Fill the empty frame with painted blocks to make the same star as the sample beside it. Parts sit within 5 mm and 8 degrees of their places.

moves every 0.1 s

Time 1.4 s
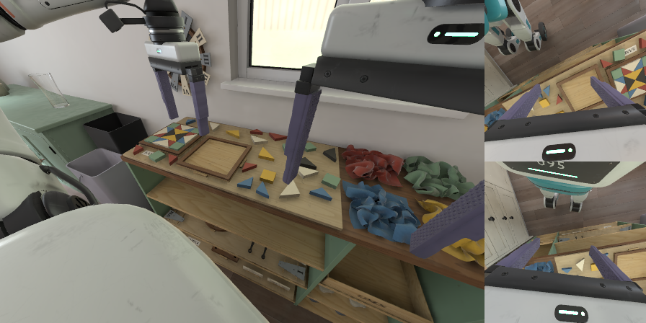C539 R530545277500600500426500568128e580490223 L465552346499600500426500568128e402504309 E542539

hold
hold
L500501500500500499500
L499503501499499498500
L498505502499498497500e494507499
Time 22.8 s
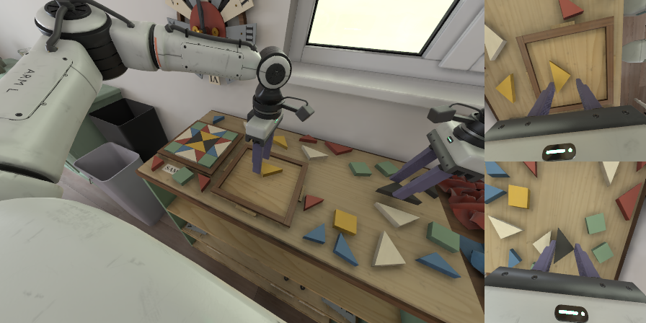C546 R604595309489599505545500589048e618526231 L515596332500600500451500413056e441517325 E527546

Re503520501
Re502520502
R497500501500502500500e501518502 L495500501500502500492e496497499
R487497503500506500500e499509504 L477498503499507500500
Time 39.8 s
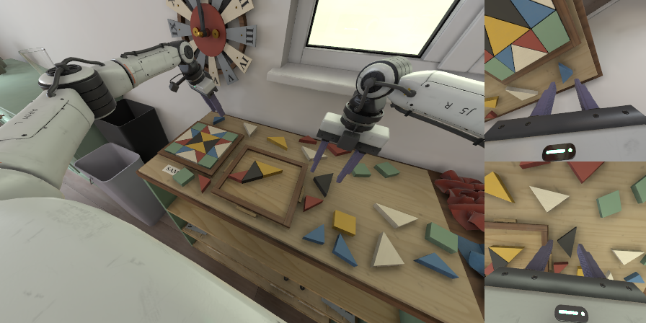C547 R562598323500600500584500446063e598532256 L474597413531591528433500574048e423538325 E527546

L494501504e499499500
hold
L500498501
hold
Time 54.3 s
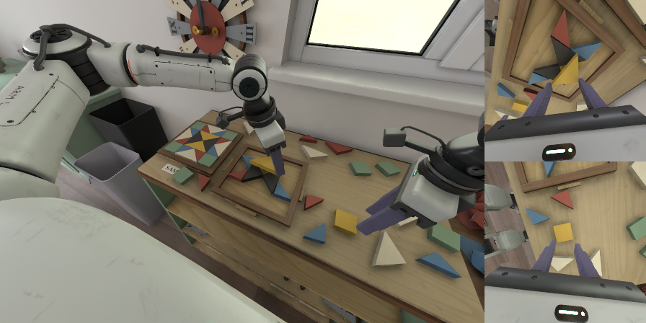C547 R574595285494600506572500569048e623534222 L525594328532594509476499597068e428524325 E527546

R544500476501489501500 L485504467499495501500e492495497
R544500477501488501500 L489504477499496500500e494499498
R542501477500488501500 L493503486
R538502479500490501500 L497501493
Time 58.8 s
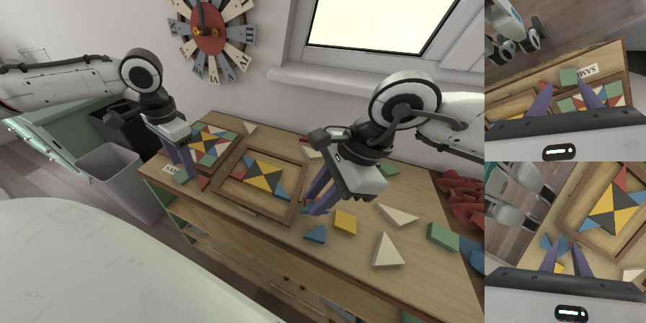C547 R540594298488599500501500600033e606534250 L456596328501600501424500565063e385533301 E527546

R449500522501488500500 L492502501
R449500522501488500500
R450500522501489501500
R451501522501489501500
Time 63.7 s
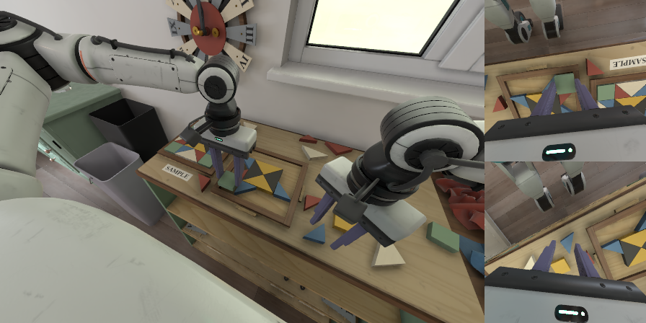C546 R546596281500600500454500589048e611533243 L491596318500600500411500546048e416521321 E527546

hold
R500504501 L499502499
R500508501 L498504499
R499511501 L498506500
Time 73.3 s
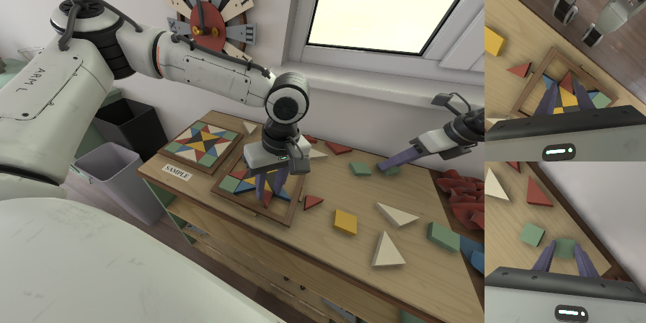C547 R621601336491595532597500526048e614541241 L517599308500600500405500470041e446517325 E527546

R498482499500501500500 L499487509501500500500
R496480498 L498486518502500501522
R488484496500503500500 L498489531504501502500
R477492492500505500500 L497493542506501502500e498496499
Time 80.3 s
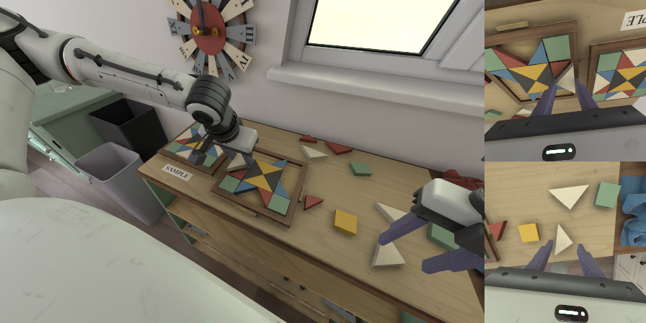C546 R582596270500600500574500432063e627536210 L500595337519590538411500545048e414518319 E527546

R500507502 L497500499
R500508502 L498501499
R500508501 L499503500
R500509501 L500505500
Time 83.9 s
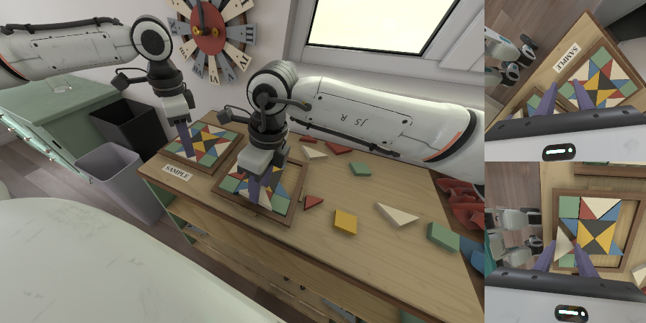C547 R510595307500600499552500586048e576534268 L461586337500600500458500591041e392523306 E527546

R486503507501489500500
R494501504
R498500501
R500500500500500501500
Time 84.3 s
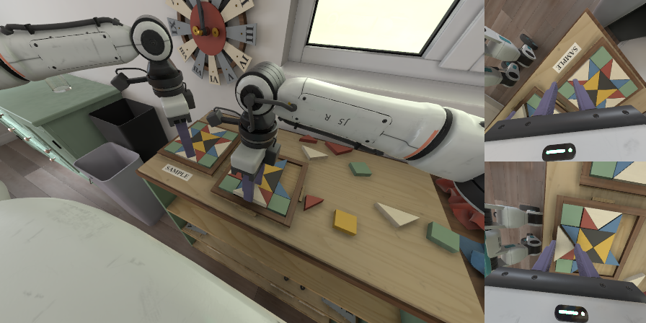C547 R507596308500600500546500589048e571534270 L461586337500600500458500591041e392523306 E527546

hold
hold
R500503501
R501505501
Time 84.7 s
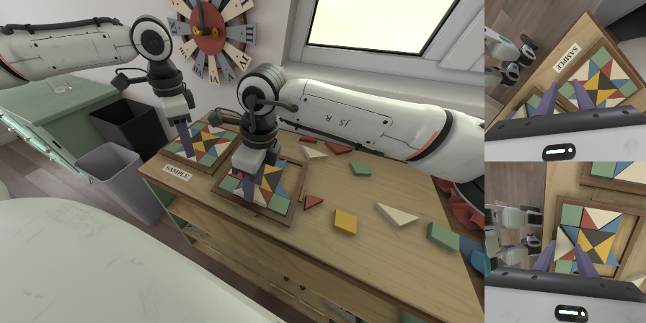C546 R508597309500600500546500589048e572535270 L461586337500600500458500591041e392523306 E527546

R501506501
R501505501
R501504503
R502503504
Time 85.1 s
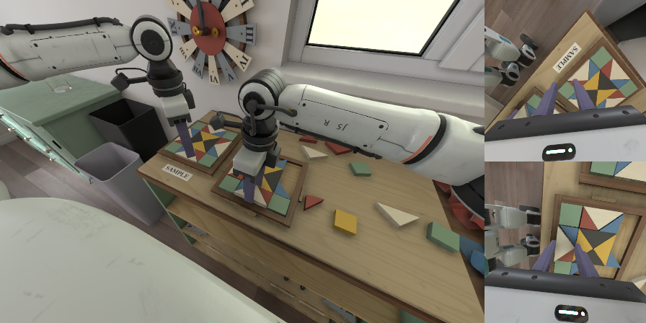C546 R508599309500600500546500589048e572536270 L461586337500600500458500591041e392523306 E527546

R501504502
R500506500500500499510
R500504500500500499508
R500501500500500500500
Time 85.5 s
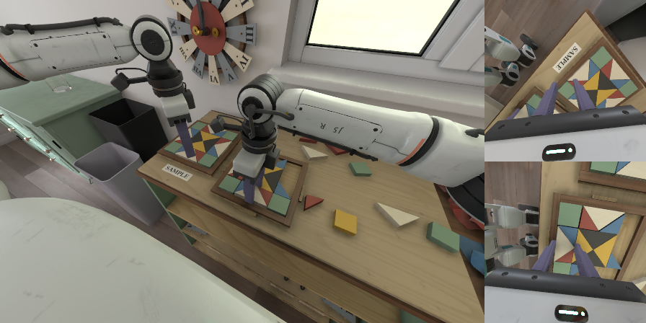C547 R508600310501600500546500589057e571537270 L461586337500600500458500591041e392523306 E527546

R500500500
L501500500
R500496500 L505501499
R502491499 L512501496
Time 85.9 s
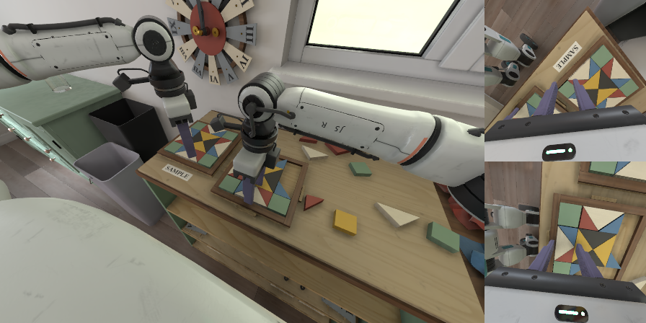C547 R508599310500600500546500589056e572536270 L462586337500600500458500591041e393523307 E527546

R511487497500501501500 L524503491e516488510
R522486496501501502507 L535504488
R536490495502502503500 L543505486
R547495494502502504500 L548506483
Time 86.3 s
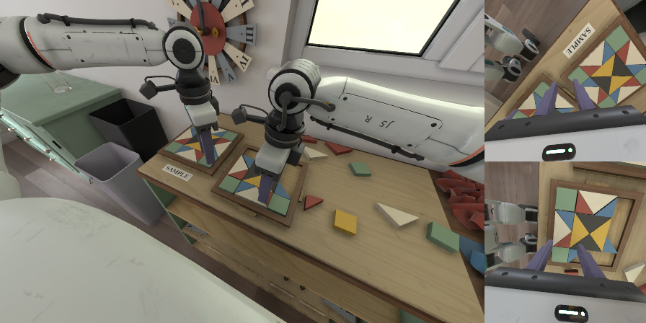C546 R520595308497600502548499588063e582535266 L478588331500600500458500591041e403518313 E527546

R552498497502502505500 L551506482e544484518
R552499502502503505500 L552506482e547485516
R549500508502503505500 L551506483e548490514
R544500514503503505500 L550506483e549492511
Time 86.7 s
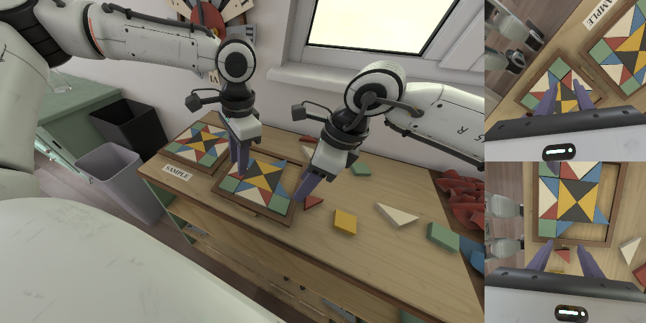C546 R542594309489599506551500586063e601537254 L500590323499600500458499591041e424511320 E527546

R539500521503503505500 L551506483e550495508
R534500527503503505500 L551506482e551496504
R529501533503503505500 L550506482e551498501
R524500539504503504500 L550506483e551501498
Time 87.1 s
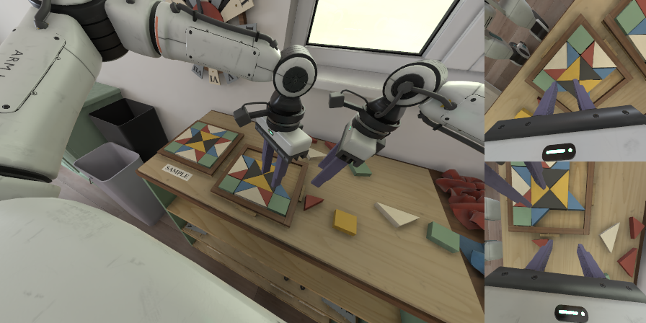C546 R556594322481598512555501583063e606540249 L522593315499600500458499591041e447509322 E527546

R519500546504503504500 L551506483e550503495
R514501551504503505500 L550506483e549505492
R509503552504503504500 L545505485e544506490
R505505548503503503500 L538505487e536507490
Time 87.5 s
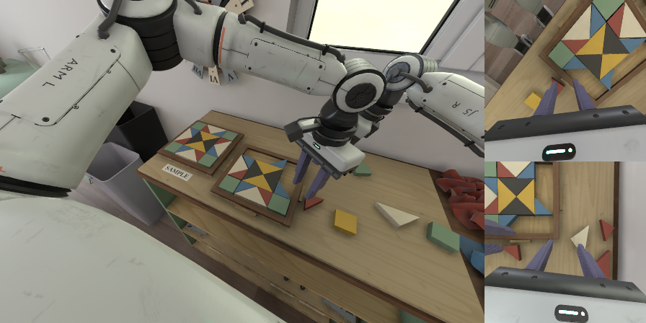C546 R562595343475595517558501581063e597541257 L543595308499600500458499591041e469511318 E527546

R501504536503502502500 L527503491e525505492
R499503523 L516502494
R499501511 L508501497
R499500504 L502500500
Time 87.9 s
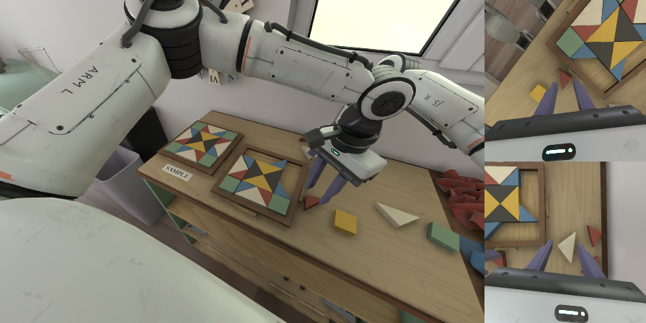C547 R563596351474595519559500580063e586540264 L549596306500600500458500591041e477513316 E527546

hold
hold
hold
hold
L499506501500501500500
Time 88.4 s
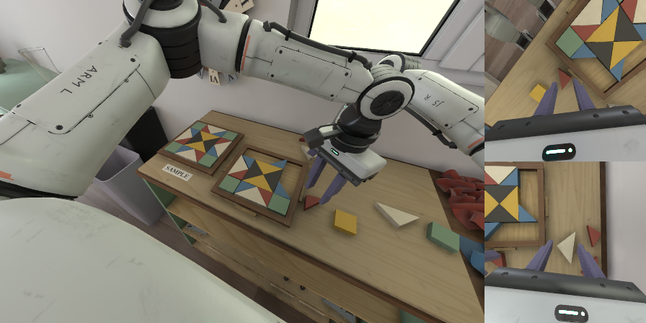C546 R563596351474595519559500580063e586540264 L549596306500600500458500591041e476513316 E527546

L498512502
L499514502
L500513501
L500510500
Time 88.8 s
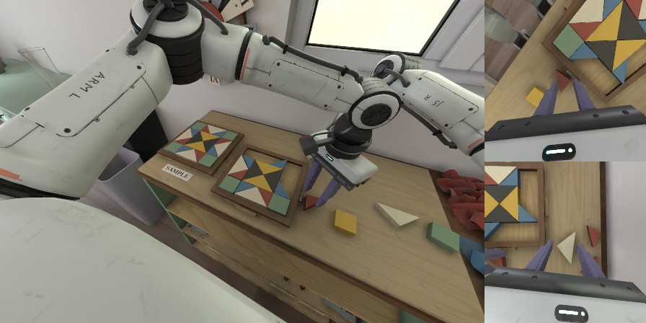C547 R563596351474595519559500580063e586540264 L549602307500600500459500591041e477516317 E527546

L499506500500500500487
L500503500
hold
hold
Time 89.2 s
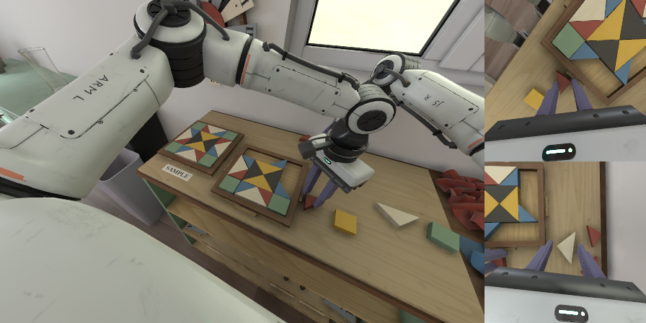C546 R563596351474595519559500580063e586540264 L549603307500600500459500591033e477517317 E527546

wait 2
L500499499
L500494499
L499488500
L499483502500499500500
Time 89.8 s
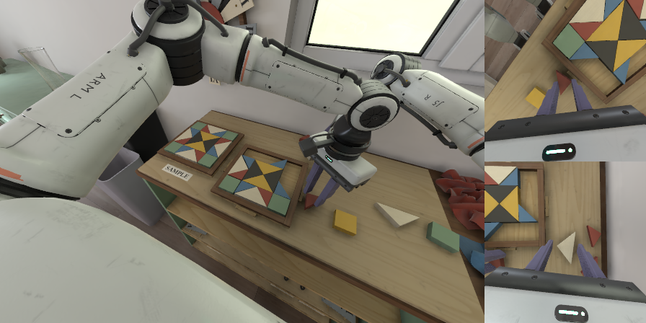C546 R563596351474595519559500580063e586540264 L548601306500600500459500591033e476516317 E527546

L498480503500497500500e495487497
L493484508500491500500
L487492515500485500500
L481497522500477500500
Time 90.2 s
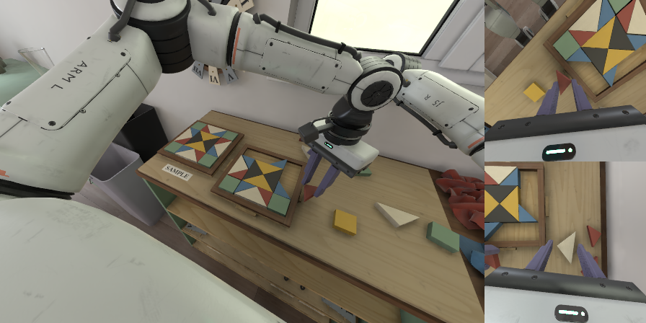C546 R563596351474595519559500580063e586540264 L545594310500600500448500585033e472512317 E527546

L476499528500470500500
L473500531500467501500e475495506
L472500533500466501500e477494504
L473500533500465500500e476495504
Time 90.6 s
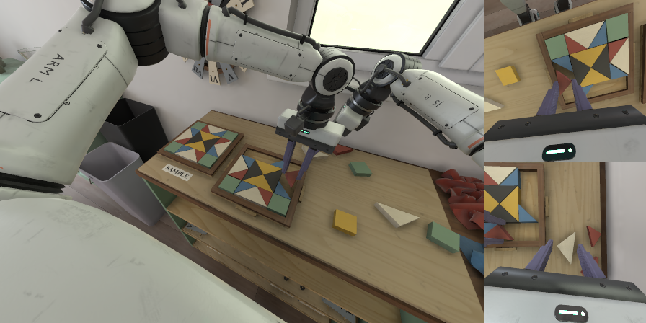C546 R563596351474595519559500580063e586540264 L534594323499600500414499551033e462510320 E527546

L473500533500465500500e476497504
L472501533500465500500e477498503
L472501532500466500500e479499502
L475502529500469500500e482501502
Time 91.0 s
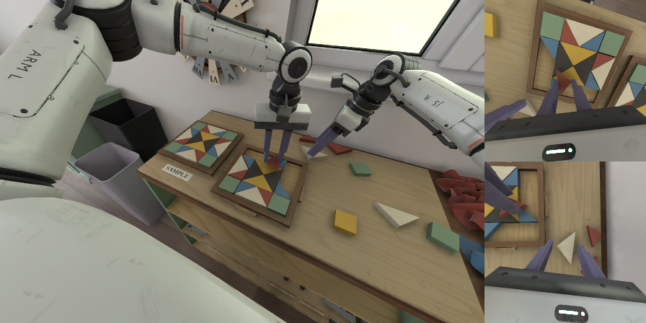C546 R563596351474595519559500580063e586540264 L522595337500600500400500501033e451509321 E527546

L479503525501474501500e487501501
L485504517501481501500e492501501
L491503510500488500500e495500500
L496502505500495500500
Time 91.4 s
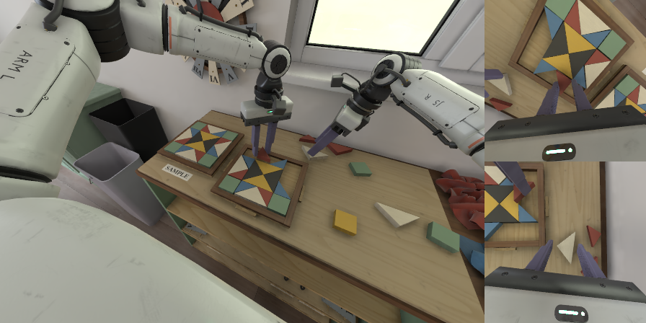C546 R563596351474595519559500580063e586540264 L515596345500600500404499470033e447509322 E527546

hold
hold
hold
R500504501 L500502500
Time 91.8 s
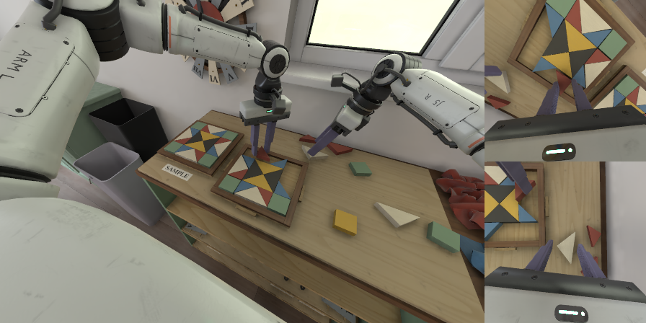C546 R563596351474595519559500580063e586540264 L515596346499600500405499469033e447509322 E527546

R499508502 L500503500
R499511502 L499505499
R500510501 L499505499
R501509500 L499504499
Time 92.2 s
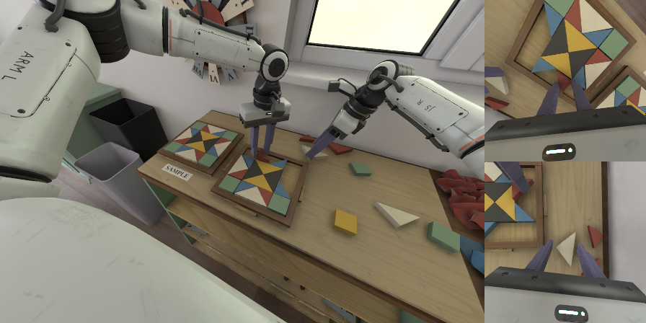C547 R562600352474595519559500580063e585542265 L515598346499600500405500470033e447510322 E527546

R500508500 L499504499
R500506501 L499505499
R500504501500500500480 L500506499500500500510
R500502500 L500504500500500500508
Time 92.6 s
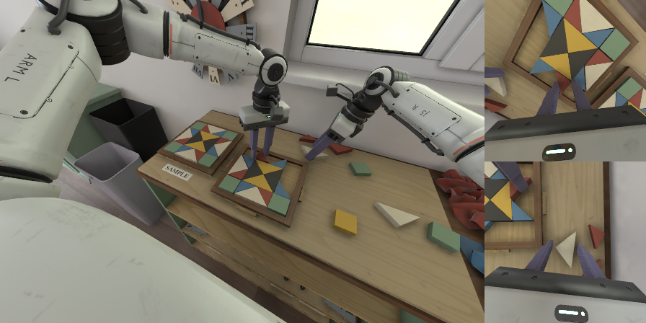C546 R562602352474595519559500580063e585543265 L515600345499600500405499470033e447511323 E527546

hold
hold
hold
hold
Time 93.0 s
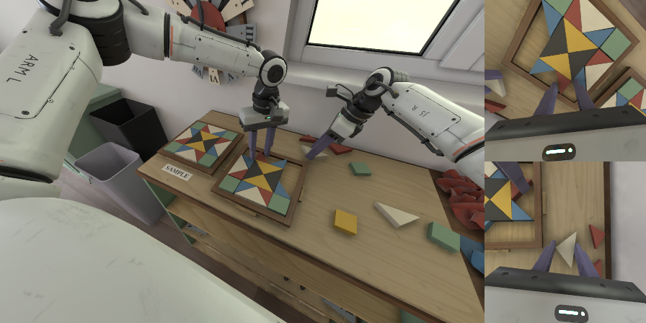C546 R562603352474595519559500580048e585543265 L515600345499600500405499470041e447511323 E527546

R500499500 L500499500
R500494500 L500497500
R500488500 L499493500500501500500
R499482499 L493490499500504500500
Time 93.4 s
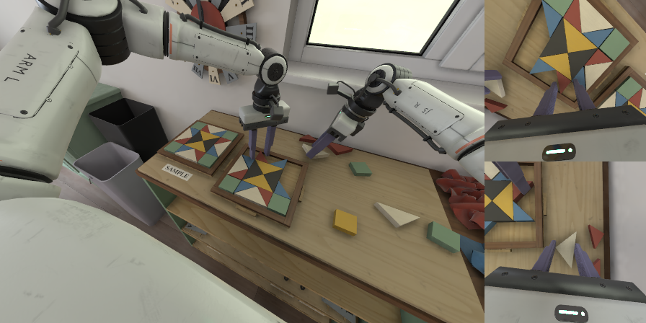C547 R562600352474595519559500580048e585542265 L515599345499600500405499470041e447510322 E527546

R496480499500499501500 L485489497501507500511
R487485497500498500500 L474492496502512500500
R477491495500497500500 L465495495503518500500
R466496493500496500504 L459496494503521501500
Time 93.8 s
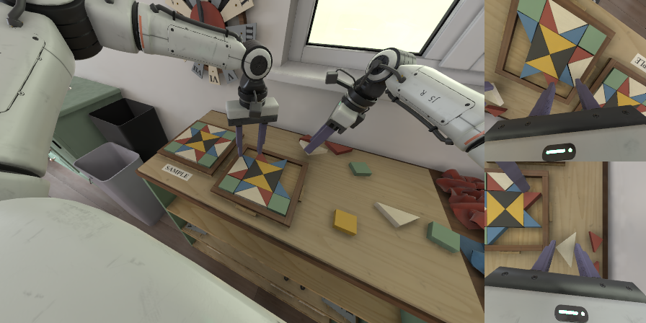C546 R557594351474595519557500582043e585539265 L504595344500600503401500488052e435508321 E527546

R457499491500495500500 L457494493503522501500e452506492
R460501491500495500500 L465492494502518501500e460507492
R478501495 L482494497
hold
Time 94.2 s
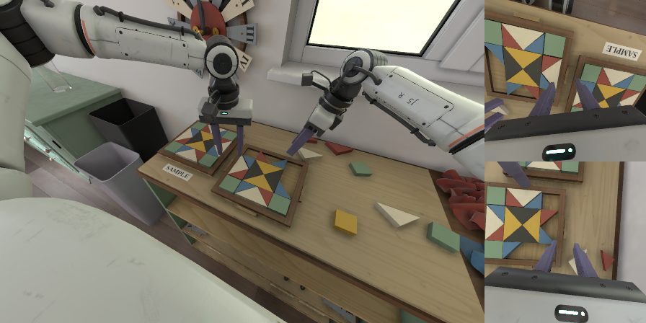C546 R542594348473595517552499585043e584540266 L491592342501600507401500512052e419511318 E527546

hold
hold
R501500500500500500520 L498499500500501500500
R506501502500501500500 L493494499501504500500
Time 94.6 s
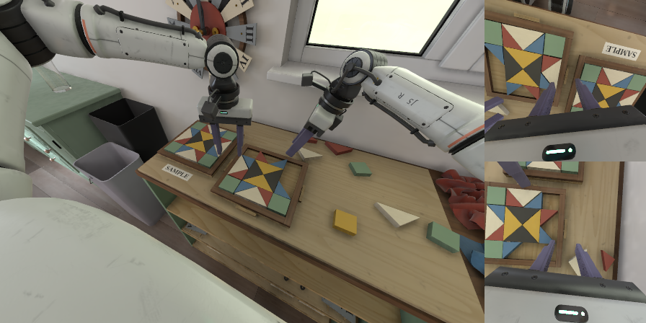C546 R543594348473595517552500585063e584540265 L490592342500600506401500513052e419511318 E527546

R514501503500502500500 L487489498501507500500
R524502505500503500500 L484487497501508500500
R532504508500503500500 L484488497501508500500
R528505507500503500500 L490493498
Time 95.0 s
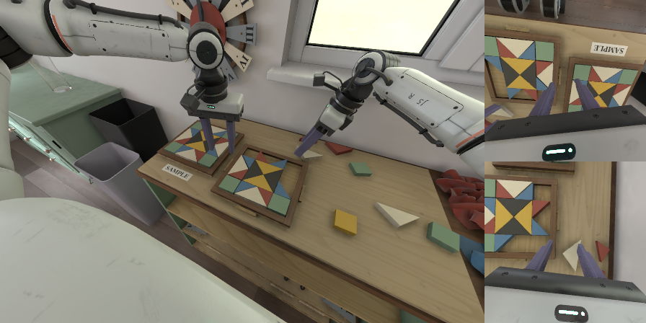C546 R552595350473595518555500583063e585540265 L484587341502600508403500524052e411511315 E527546

R518504504
R509502502
R503501501500501500500 L500500500500500500500
hold
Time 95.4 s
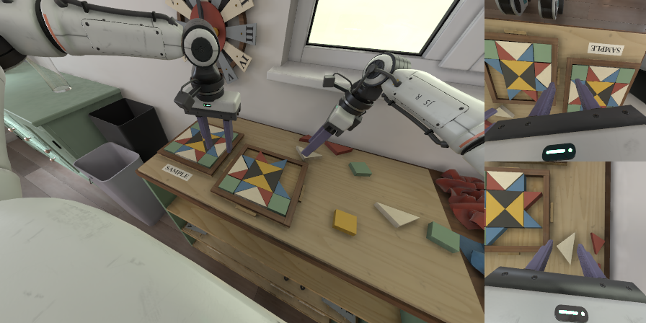C546 R557596351473595518557500582063e585540265 L483587340502600508403500525052e410511315 E527546

hold
R500505500
R500511501
R500514501
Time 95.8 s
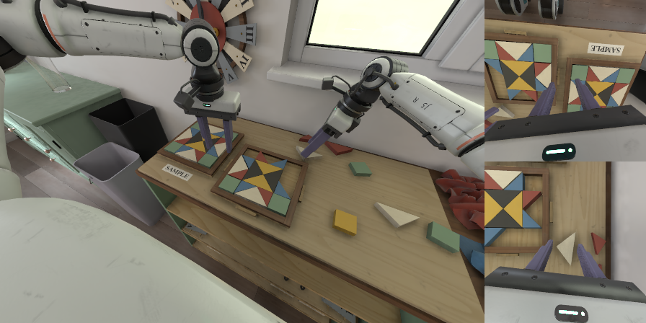C546 R557598352473595519557500582063e585541265 L483587340502600508403500525052e410511315 E527546

R499513500
R500509500
R500505500
R500503500
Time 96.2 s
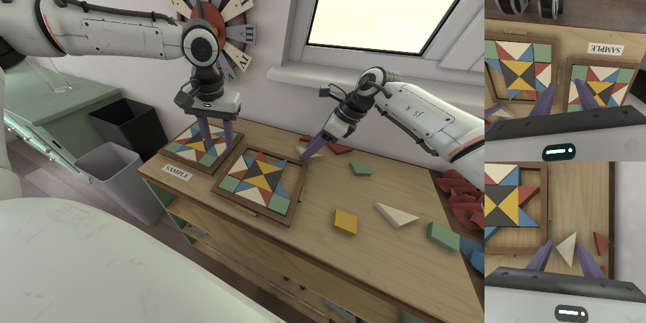C546 R557602352473595519557500582063e585544265 L483587340502600508403500525052e410511315 E527546

hold
hold
R500500500500500500480
hold
hold
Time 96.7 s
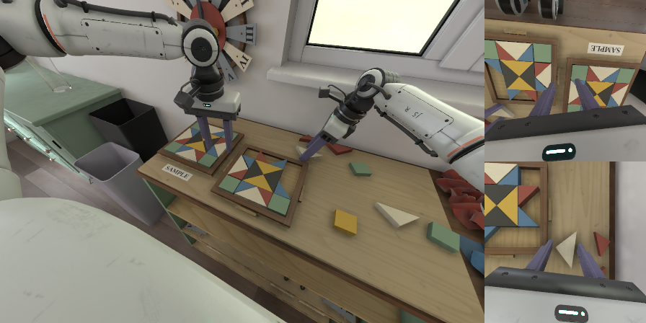C546 R557603352473595519557500582057e585544265 L483587340502600508403500525052e410511315 E527546

hold
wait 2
R500499500
R500494500
R500488500
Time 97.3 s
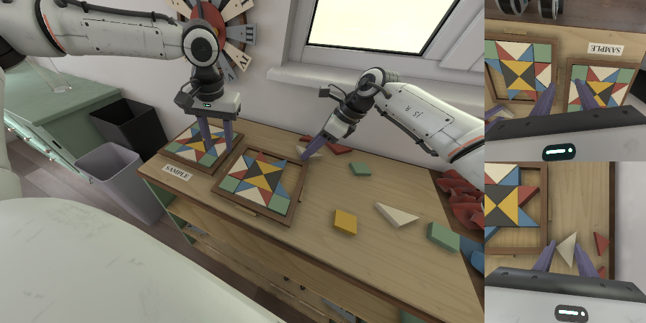C547 R557602352473595519557500582048e585543265 L483587340502600508403500525052e410511314 E527546

R499482499
R496480499
R489484498500499500500
R481491496500497500500
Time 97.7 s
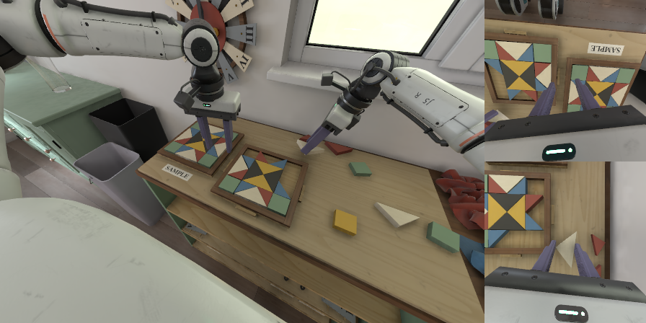C546 R555595351473595518557500582048e585540265 L483587340502600508403500525052e410511315 E527546

R471496493500496500500
R463499491500496500500
R458501491500495500500
R458502491500495500500
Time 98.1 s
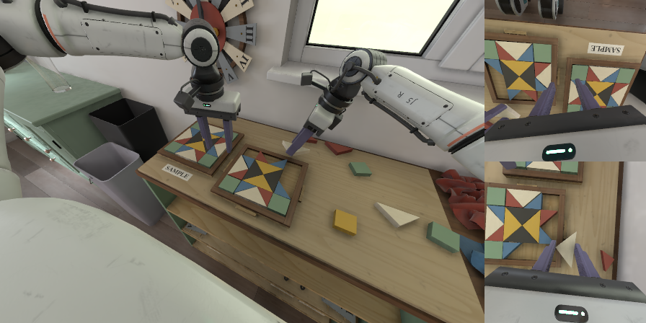C546 R540594348473595517551500586048e582540266 L483587340502600508403500525052e410511315 E527546

R462503491500495501500
R467503492500496501500
R477503494500497500500
R486503496
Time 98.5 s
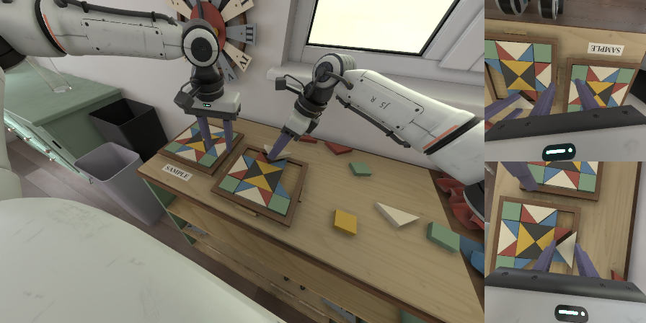C546 R526595345472595515546500589048e578541268 L483587340502600508403500525052e410511315 E527546

R494502499
hold
hold
hold
R501502500
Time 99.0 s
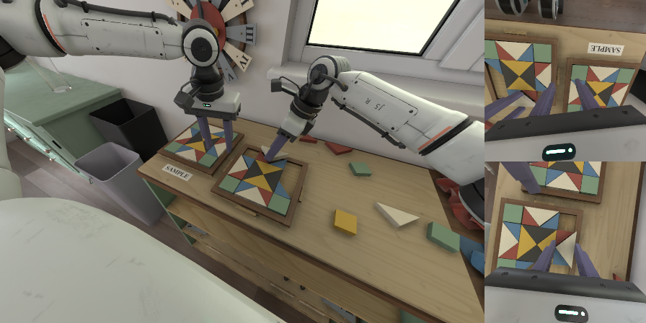C546 R524595344471595515546500589048e578541268 L483587340502600508403500525052e410511315 E527546

R502504501500499500500
R501505501
R500505499
R499504498
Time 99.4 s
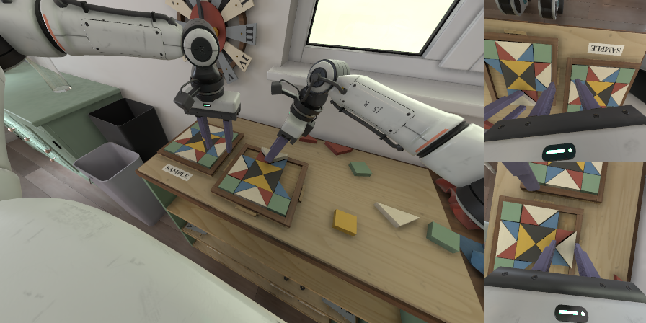C547 R524597344471595515545500589048e578542268 L483587340502600508403500525052e410511314 E527546

R499503497
R499503498
R500504499500500500510
R500503500500500500508
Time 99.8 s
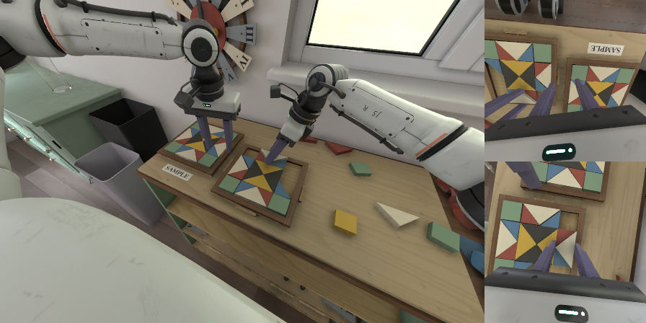C546 R524599344471595515545500589048e579543268 L483587340502600508403500525052e410511315 E527546

hold
hold
hold
hold
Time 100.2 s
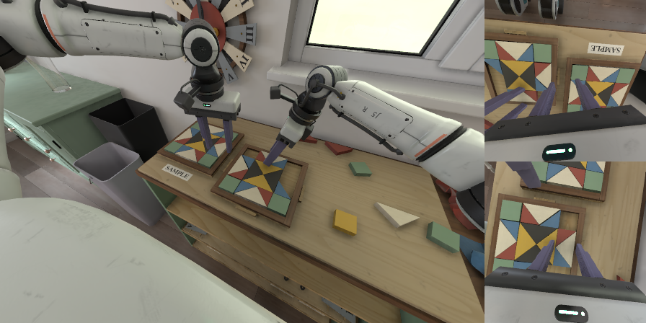C546 R524599344471595515545500589056e579543268 L483587340502600508403500525052e410511315 E527546

R500499500 L501500501
R500496500 L505503503501500500500
R501493499 L512507505502500499500
R507490496 L522511510504500499500
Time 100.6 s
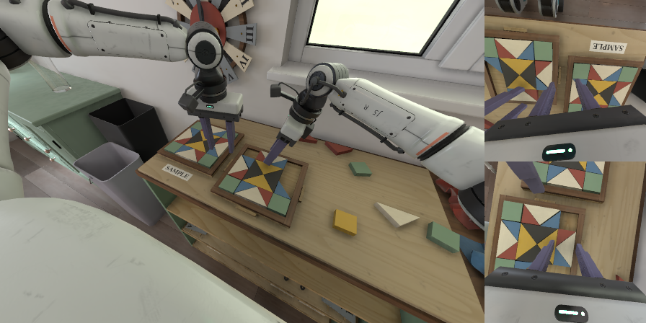C546 R524598343471595515545499589056e579542267 L486588342502600510403500525052e412511316 E527546

R514489491499500498507 L533512515506500498500
R524491484498501497500 L542509519508500498500e537494511
R533495478498501497500 L546505521509500498500e541492509
R539498474498500496500 L549502521510500497500e542496508
